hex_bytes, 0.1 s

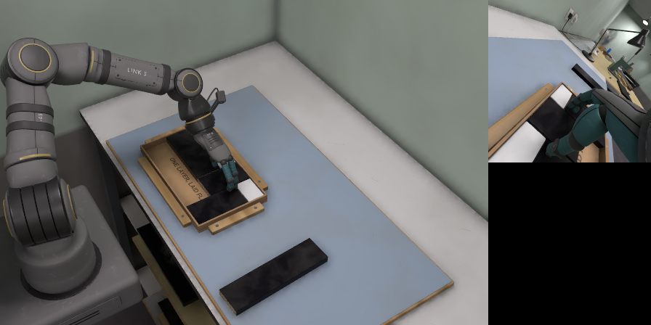R -52 959 942, 7 100 3, 52 -1 -85, 68, tips 13 -1 105, 18 80 105, 3 79 105. Base. Camera 1007, -1 70 71, 100 1 0

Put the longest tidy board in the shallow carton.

7FF82D7AA80080080027B800800800800800800800800800800800800
